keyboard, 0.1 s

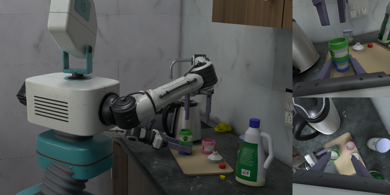R 234 490 1646, 0 100 0, 89 0 -46, 83. L 194 627 1643, 94 31 12, 13 0 -99, 62. Base. Camera 657, 0 23 97, 100 -1 0

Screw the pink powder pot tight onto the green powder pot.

R> d13 f4 w1 q10 L> x8
